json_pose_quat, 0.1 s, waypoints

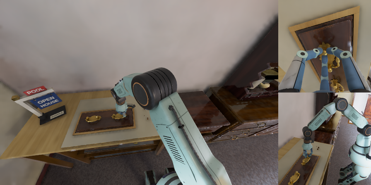R 464 287 61, -1 0 -100, -72 69 0, 13, tips 0 -15 147, 12 7 147, -13 8 146. Base. Camera 53 202 724, 69 -7 -72, -10 -99 0
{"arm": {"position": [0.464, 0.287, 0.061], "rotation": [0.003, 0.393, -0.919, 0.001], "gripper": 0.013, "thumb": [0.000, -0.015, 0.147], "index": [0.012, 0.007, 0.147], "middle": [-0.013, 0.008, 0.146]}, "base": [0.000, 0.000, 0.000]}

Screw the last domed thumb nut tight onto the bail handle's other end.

{"arm": {"rotation": [0.000, 0.056, -0.998, 0.003], "gripper": 0.000, "thumb": [0.000, -0.007, 0.143], "index": [0.003, 0.002, 0.142], "middle": [-0.005, 0.003, 0.142]}}
